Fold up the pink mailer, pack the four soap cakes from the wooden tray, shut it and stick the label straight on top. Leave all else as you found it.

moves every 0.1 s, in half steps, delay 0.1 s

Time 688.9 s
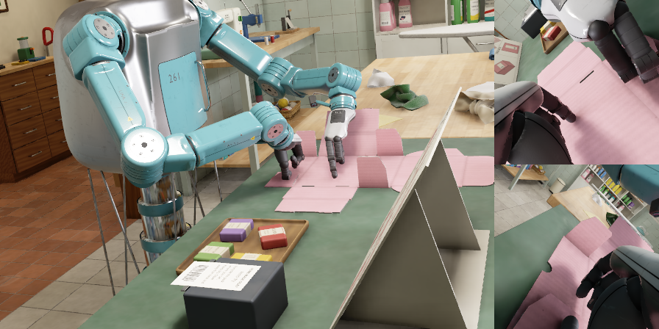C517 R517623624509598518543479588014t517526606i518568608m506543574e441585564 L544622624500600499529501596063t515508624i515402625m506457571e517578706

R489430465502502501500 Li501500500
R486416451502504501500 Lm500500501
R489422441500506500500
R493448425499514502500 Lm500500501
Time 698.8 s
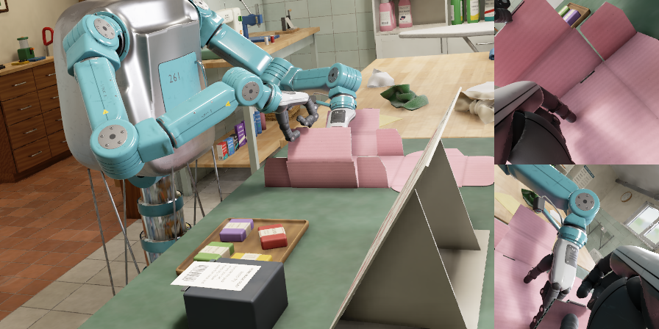C517 R526594605528594521575465556013t518527606i517568608m506543574e433577552 L544622624500600498529501596063t514508624i515403625m506457573e517578706

R505486504500500500500
R503460499
R503454497
R503474499
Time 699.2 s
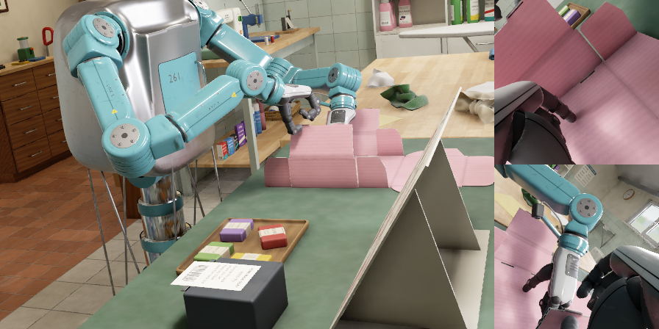C517 R527590609528594520576466556014t517526607i517568608m506543574e437577553 L544622624500600498529501596063t514508624i515403625m506457573e517578707

hold
hold
hold
Rt500500499
R496504498500498500500
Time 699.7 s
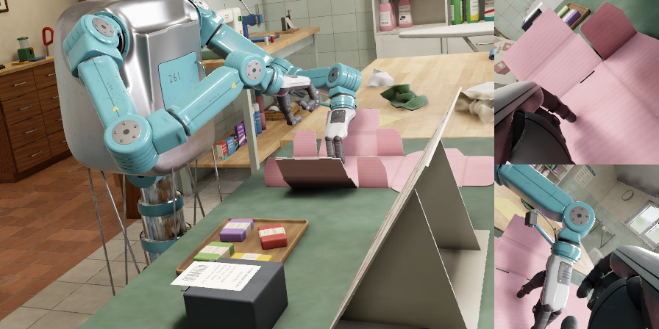C517 R527586609528594520576466556014t517526607i517568608m506543574e438576553 L544622624500600498529501596063t514508624i515403625m506457573e517578706

R465512506500490500500
R431522514500482500500
R413526519500478500500
R412530523502476501500
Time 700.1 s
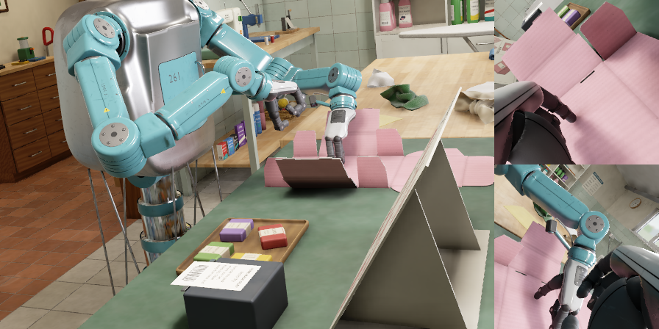C517 R517589611526594522570466562014t517526606i517568608m506543574e433576551 L544622624500600498529501596063t514508624i515403625m506457573e517578706

R420540529501472503500
R430550535499466502500
R449562541500462500500
R467568540502462501500
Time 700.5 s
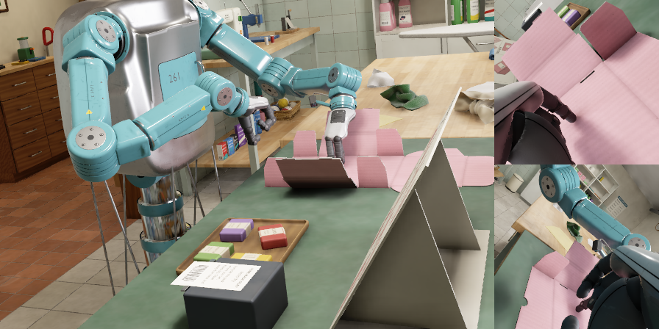C517 R501598618521594527555466576014t517526606i517568608m506543574e421576548 L544622624500600498529501596063t514508624i515403625m506457573e517578706

R482570527501474503500
R492566514499486502500
R498562504
R504554500
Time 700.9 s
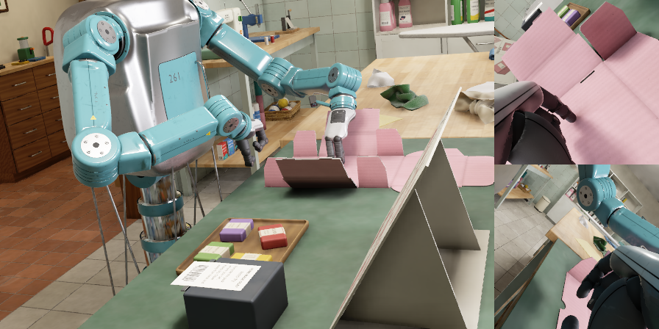C517 R496612623515594530542466584014t517526606i517568608m506543574e420580552 L544622624500600498529501596063t514508624i515403625m506457573e517578706

R518534493
R530510487
R538488484
R538474484
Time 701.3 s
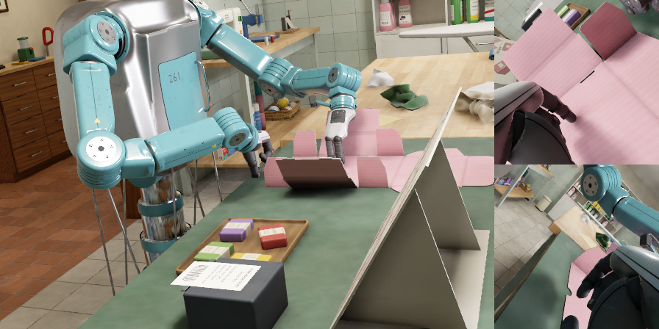C517 R500617622515594530542466584014t517526606i517568608m506543574e421582554 L544622624500600498529501596063t514508624i515403625m506457573e517578706

R537464485
R538462484
R543466481
R548470479t498501500
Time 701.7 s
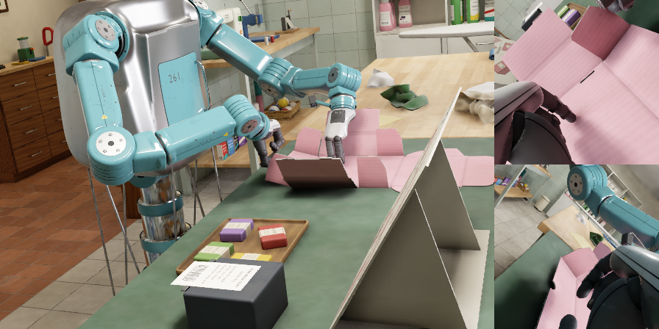C517 R507610619515594530542466584015t519526606i517568608m506543574e428580553 L544622624500600498529501596063t514508624i515403625m506457573e517578706

R553478479t497501501
R555486478t496501501
R556494476
R559502475t495500500
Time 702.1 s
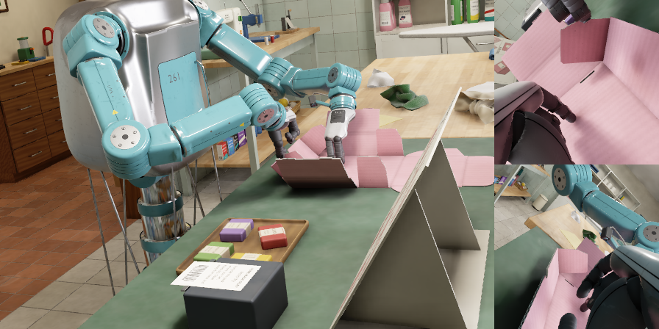C517 R517605615515594530542466584013t519527607i517568608m506543574e436578554 L544622624500600498529501596063t514508624i515403625m506457573e517578706

R558512477
R551518478t496499500
R532514486
R512504492t498498500
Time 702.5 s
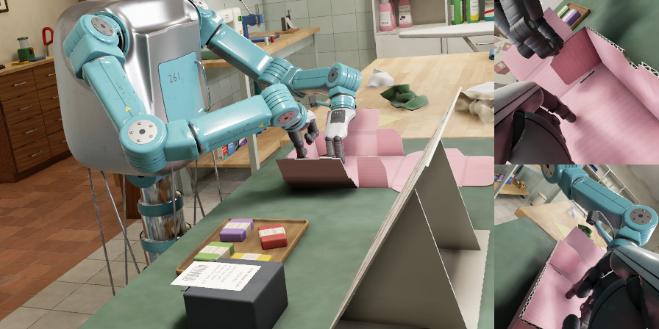C517 R527606611515594530542466584013t516528606i517568608m506543574e444577557 L544622624500600499529501596063t514508624i515403625m506457573e517578706

R486474496
R470450498t500498501 L498524506
R477460499 L498508506
Rt502500500 L498490506
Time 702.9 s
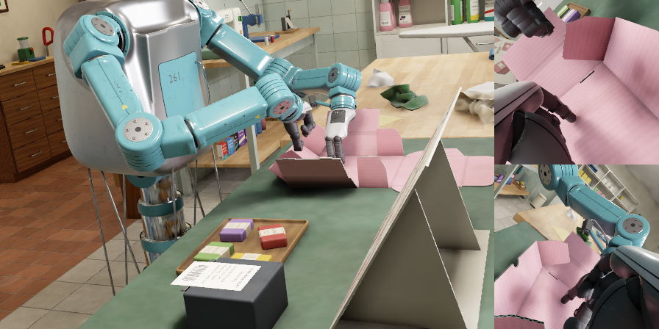C517 R524600610516594530542466584014t515526606i517568608m506543574e443576555 L544622624500600499529501596063t514508624i515402625m506457573e517578707

L499486502
Rt502500500 L500488500
Rt501500500 Li500499500m500500502
Lt501500500
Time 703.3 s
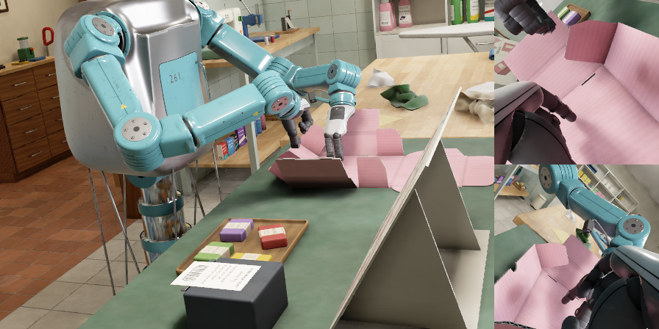C517 R524599610515594530542466584014t517526606i517568608m506543574e442575554 L544620625500600500529500596061t514505625i516402625m506457573e518578707

L502502501m500500501
Li499500500
hold
R497500501
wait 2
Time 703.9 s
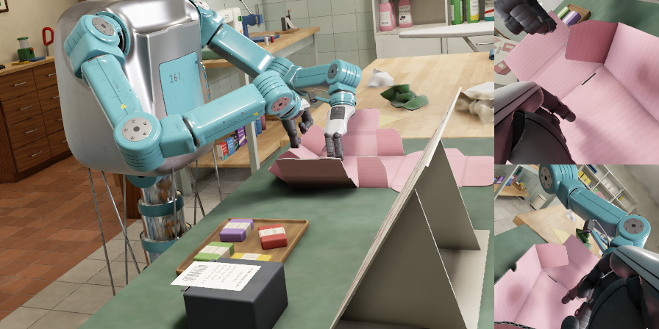C517 R524599610515594530542466584014t517526606i517568608m506543574e442575554 L544620625500600500529500596061t515505625i515401625m506457574e518578707

hold
R506496457 L491500511
R512492416 L483500525
R532492407499502497500 L478500530
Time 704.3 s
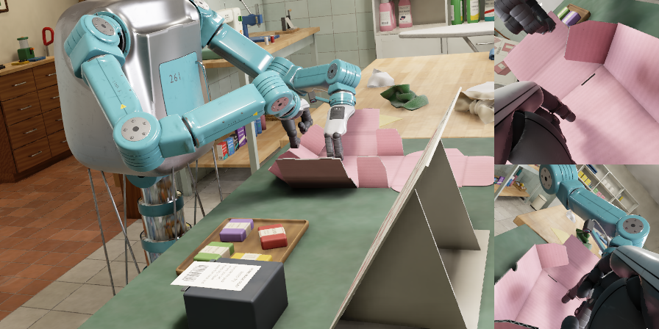C517 R524599607515594530542466584014t517526606i517568608m506543574e442575554 L544620626500600500529500596061t515505625i515401625m506457574e517578708

R551496422498506495500 L480502531
R576500450496508494500 L484506526
R593504472494512493500 L488512519
R600506485494514493500 L493514510500498500500
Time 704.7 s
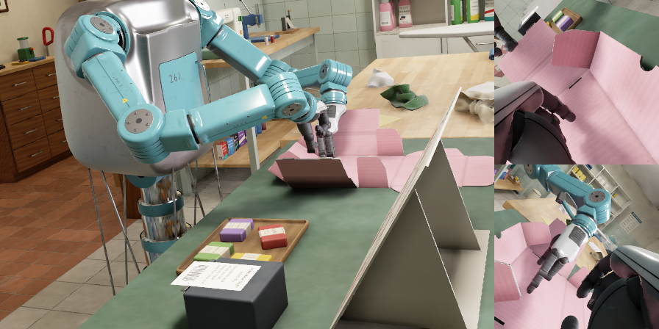C517 R534597591519594529544465583014t517526606i517568608m506543574e448571554 L540620632500600500529500596061t515505625i515401625m506457574e516581716

R601506487493514491500 L497516503
R603508488492514488500 L498516499
R602514490492516488500 L499520502
R595532497487524484500 L499526502
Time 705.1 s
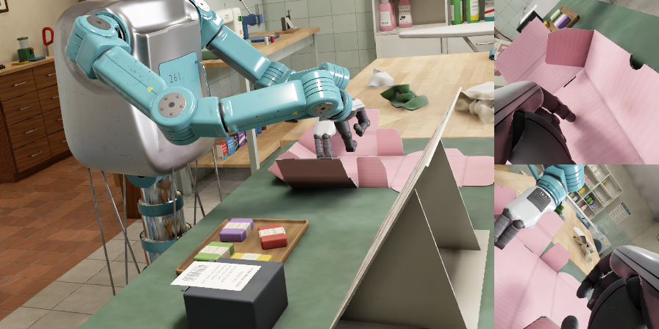C517 R556599588527593524549465580014t517526606i517568608m506543574e464565563 L539622633501600499528500596062t515506624i515402625m506457574e515582717

R587552505481532479500 L501532503t501498500i501500500
R576572511478540475500 Lt500497500i501499500
R567576516478540475500 L500532504
R542550514486528483500 Lt500495501
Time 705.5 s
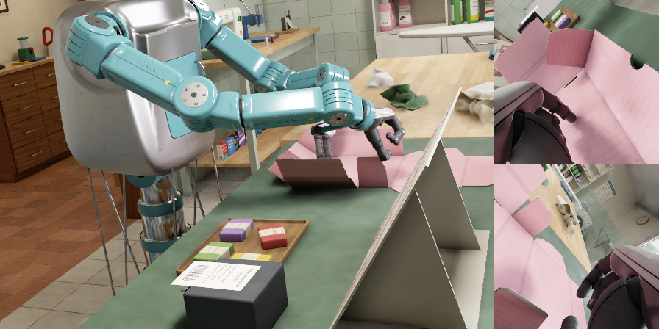C517 R574608588543590506561466572014t517526606i517568608m506543574e472565574 L539622632501600499528501596063t515508624i515403626m506457574e514582717

R517518505493512491500
hold
Lt499494502
Li500498500
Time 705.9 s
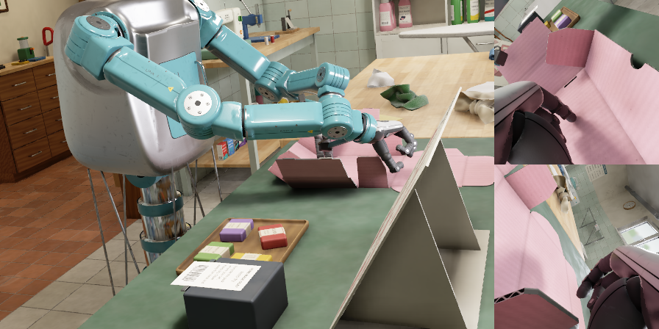C517 R579614589550586495566466566014t517526606i517568608m506543574e471569578 L539622632501600499528501596063t516507624i515402626m506457574e514582717

Lt499493501i500498499
Lt499493501
R505504498
Lt499492501
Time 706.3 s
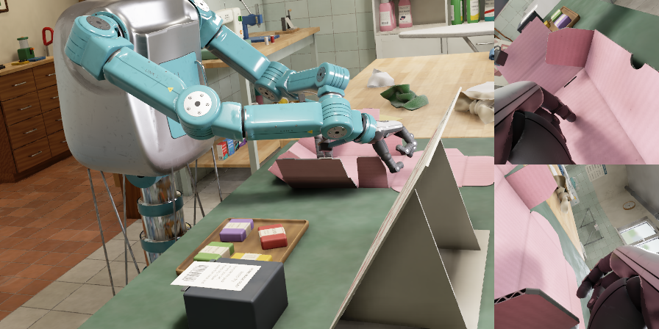C517 R579614589550586495566466566014t517526606i517568608m506543574e471569578 L539622633501600499528501596063t515507624i515402625m506457574e515582717

hold
Li500499500
Lt499491502
hold
L503502499500500500500
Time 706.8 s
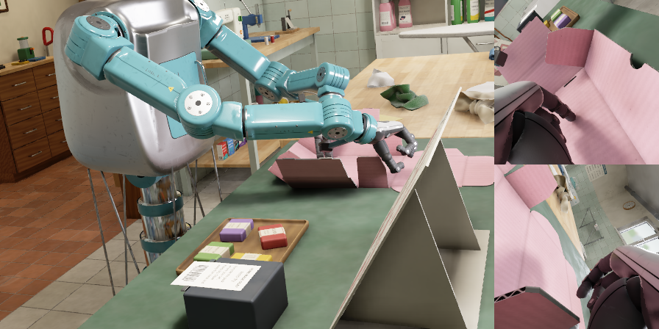C517 R580614589550586495566466566014t517526606i517568608m506543574e472569578 L539622633501600499528500596063t515507624i515401625m506457574e515582717

hold
Lt499493501
Li500501501
Lt499496500
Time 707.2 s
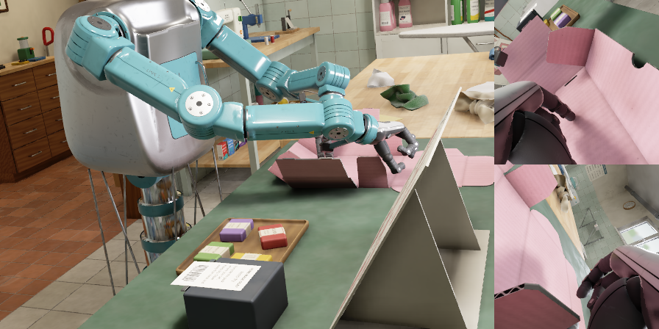C517 R580614589550586495566466566014t517526606i517568608m506543574e472569578 L539622633501600500528500596059t515502625i515400625m506457574e515582717

hold
L498514499t499497500
R501500498 L497528503499502502500i500501500
L496534505501502503500t500497501
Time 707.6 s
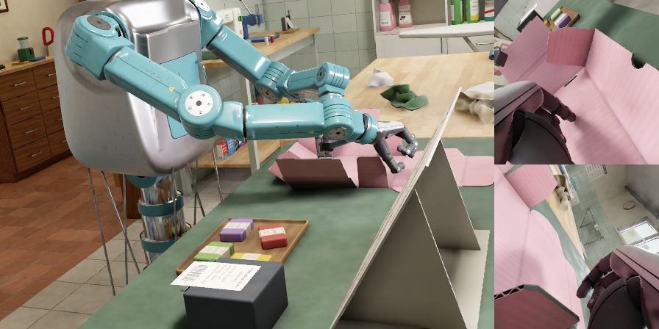C517 R580614589550586495566466566014t517526606i517568608m506543574e472569578 L539622632501600500528500596060t514504624i515401626m506457574e515582717

L498534506i500501499
hold
Lt501496501
Li501501500
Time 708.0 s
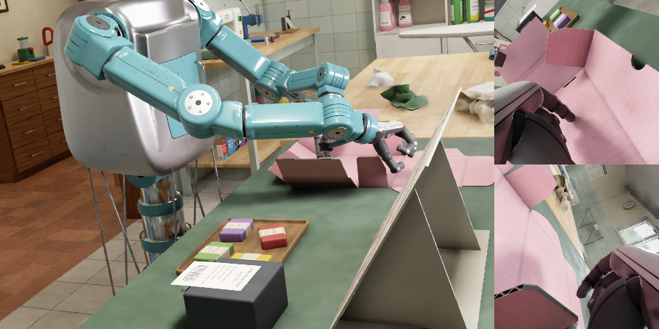C517 R580614589550586495566466566014t517526606i517568608m506543574e472569578 L539622632501600500529500596060t514505625i514402625m506457574e515582716

R504504500 Lt501499501i501499501
R504516500498502499500 Lt502502500i502499501
R501524503498500499500 Li502497501
R486520507506490507500 Lt502504499i502494499
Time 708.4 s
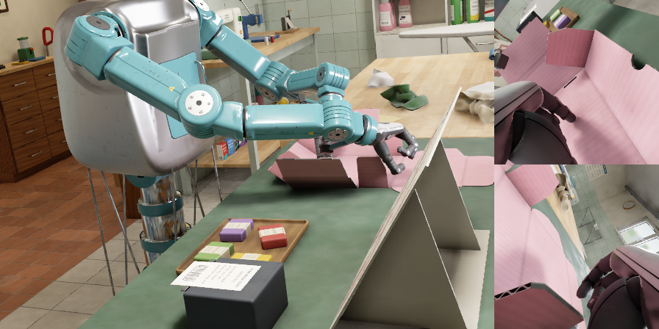C517 R580616589550586494567466566014t517526606i517568608m506543574e472569579 L539622632501600499529500596060t514504625i515402626m506457574e515582716

R473502512512480514500 Lt502505499i502493498
R463488515514474517500 Lt502505499i502494498
R460474517514472517500t501500500 Li501495498
R462464516514472517500 Lt502505499i501494498
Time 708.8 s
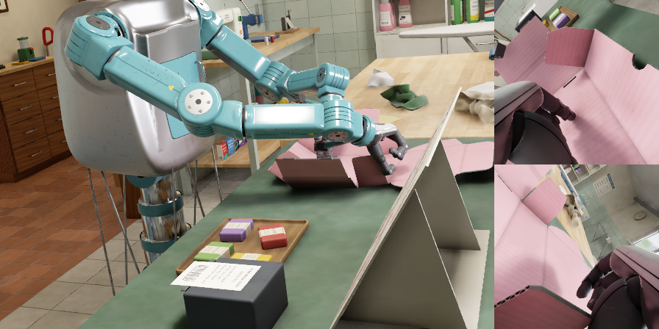C517 R573615592542590507560466573014t516526606i517568608m506543574e472568578 L539622632501600500529500596063t515507625i516400625m506457574e515582716

R462462516514474517500t502500500 Lt502505498i501493497
R459468519514474519500t503500500 Lt502506498
R455474520513474521500 Li500493497
R452482521511476520500t505499500 Lt502506498i499492497
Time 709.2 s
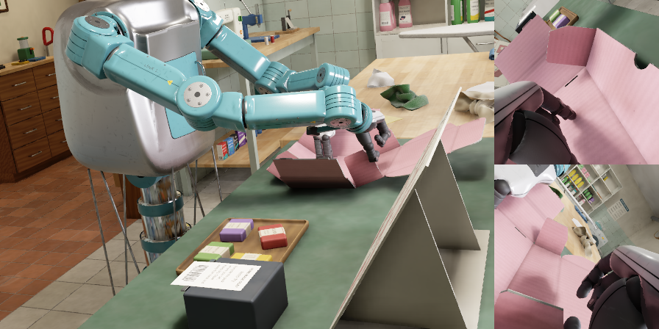C517 R564607596528593523548466580013t515527606i517568608m506543574e473564575 L538623632501600499529500596064t515507624i517399625m506457574e515582716

R450494520510480517500 Lt503507498
R447502521506488511500 Lt504506498
R447510521t505498501 Lt503506498i498492497
R447520521
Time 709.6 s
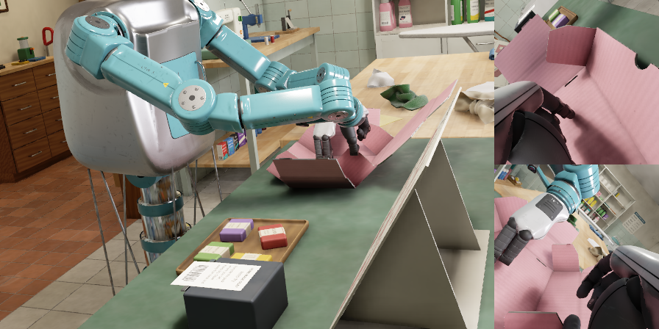C517 R553604600516594530542466584013t516528605i517568608m506543574e471565572 L538623632501600500529499596067t515509624i516396625m506457574e515582716

R453526519t504497502e448538475
R468530513
R484530506t502496503 L502520510t505504498i499498499
R497524503t500495503 L502484510t506504498i500499499
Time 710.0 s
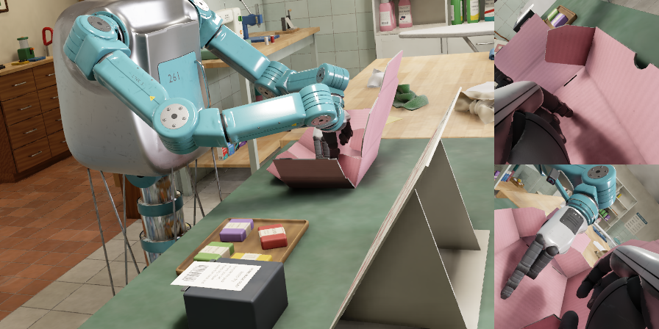C517 R545607604516594531542466584011t520529605i517568608m506543574e461573567 L538623632501600501529499596070t514510623i515393623m506457574e515582716

Rt499493504 L501442507t505502499i500501500
Rt497492504 L502406501t501498501i500503501
R500514496t496491505 L500402504500500500500t498496503i501504502
Rt495490504 L500412524502500494500t497497502
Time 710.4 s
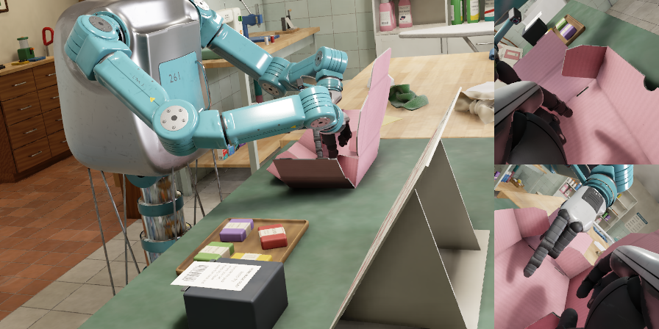C517 R545608604515594531542466584010t521530605i517568608m506543574e460574567 L538609634500600500529500596072t519512622i515393623m506457574e517579717

Rt495490504 L498426549505502489500
Rt494489504 L499452574510504482500t497499500
Rt494489505 L497474588513506480500i500501500
Rt494488505 L496488594513506480500
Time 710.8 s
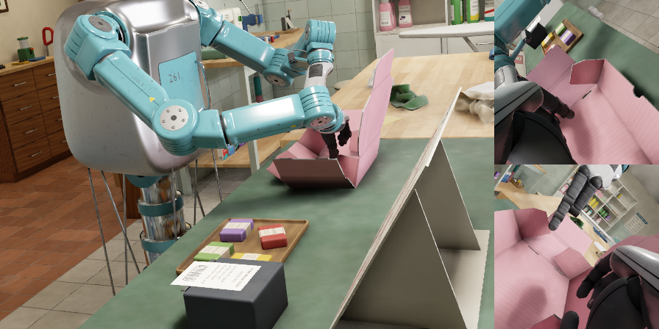C517 R545608605515594531542465584012t519529605i517568608m506543574e460573567 L538596646511599505530492595068t516510624i516396624m506457574e521574724

L497490597511506479500
Rt495488505 L497492597512506477500
Rt495487504 L498492586513506480500
L497496551
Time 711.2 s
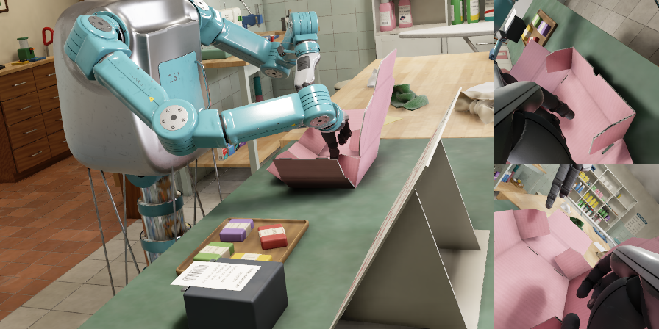C517 R545607605515594531542466584012t517528605i517568608m506543574e460573567 L537593667528595512532479593067t515509624i516397624m506457574e519571742

Rt495488503 L502500516503502497500
Rt496488503
Rt496488502 L503502497
hold
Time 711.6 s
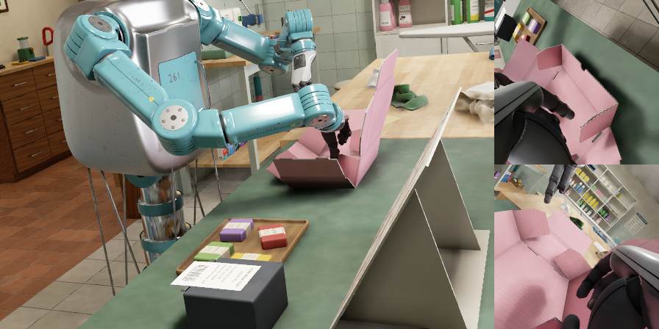C517 R545607605516594531542466584013t517527605i517568608m506543574e460573567 L537592671531594514532476592067t515509624i516397624m506457574e518569748

Rt496489501
Rt498489501 L503502497
Rt497490501 L506502496
hold
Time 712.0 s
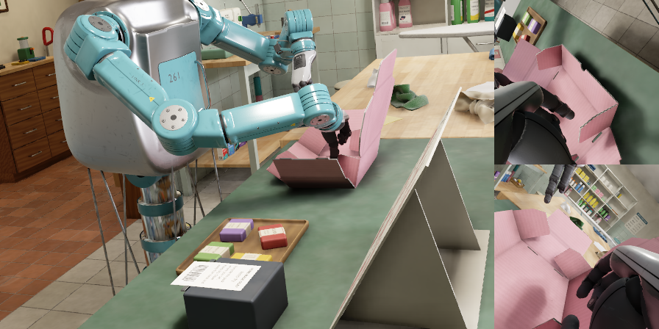C517 R545607605515594531542466584014t518526605i517568608m506543574e460573567 L537592671531594514532476592067t515509624i516397624m506457574e518569748

hold
Rt497489501
Rt498489501
hold
Rt498489501 Lt514497501i501494498m500500505
Rt498489501 Lt544467498i503482492m499492528
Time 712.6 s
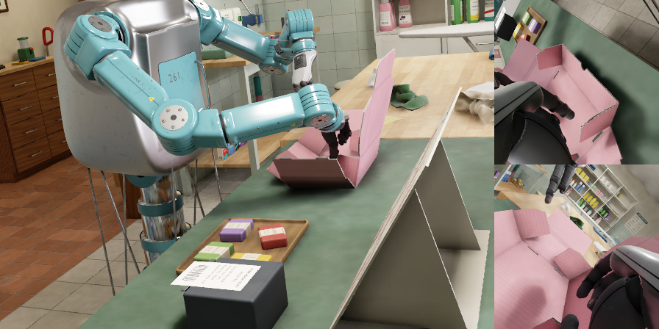C517 R545607605515594531542466584014t519526605i517568608m506543574e460573567 L537592671531594514532476592067t515509624i516397624m506457574e518569748

Lt559436482i508469482m497452550
Rt498490501 Lt543413462i509470480m498407534
Rt498490501 Lt500414452i508477480m499404503
Rt498490501 Lm500437481
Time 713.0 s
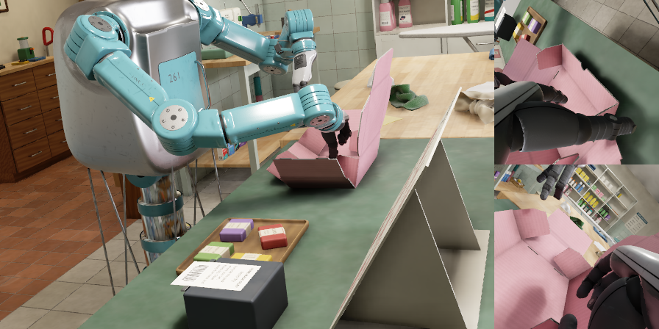C517 R545607605515594531542466584015t520525605i517568608m506543574e460573567 L537592671531594514532476592047t576454609i522369609m504414626e518569748

Rt498490501 Lt482474484i502495494m501478486
Rt498490501 Lt491492494i500505504m501497497
Lt499499500i498527515m500517509
Lt503503503i497548512m500541512
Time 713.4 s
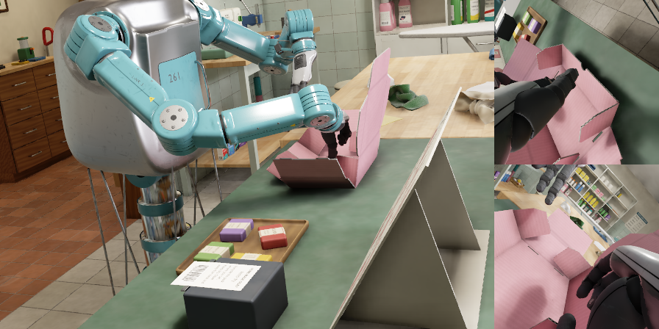C517 R545607605515594531542466584016t521525605i517568608m506543574e460573567 L537592671531594514532476592028t560399576i526358599m504353608e518569748

Rt499496500 Lt503504504i497550501m500552503
Rt500498500 Lt502504503i499534494m500543495
Lt501502502
Rt501499500 Lt503503501i500506497m500509496
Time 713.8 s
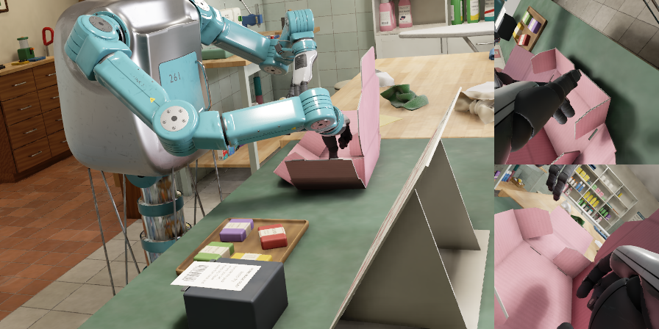C517 R545609604515594531542466584023t519517607i517568608m506543574e460574567 L537592671531594514532476592000t561401579i523414608m505406616e518569748

Lm500504498
L500502500
Rt501499500
hold
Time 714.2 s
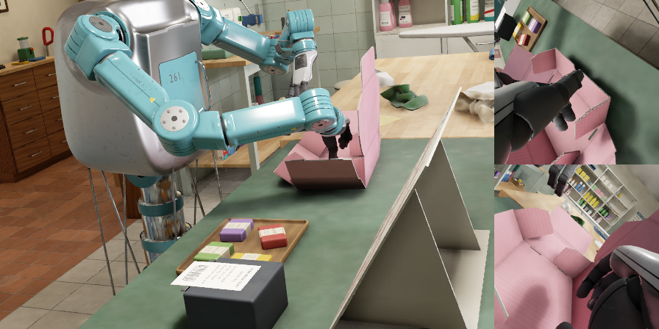C517 R545609604515594531542466584023t520517607i517568608m506543574e460574567 L537593671531594514532476592000t564404580i523419605m505416611e518569748

hold
hold
hold
hold
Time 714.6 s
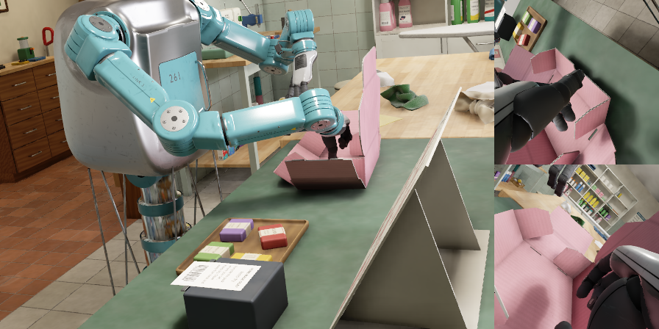C517 R545609604515594531542466584023t521517607i517568608m506543574e460574567 L537593671531594514532476592000t564404580i523419605m505416611e518569748

Rt499500500
Rt498501500
hold
hold
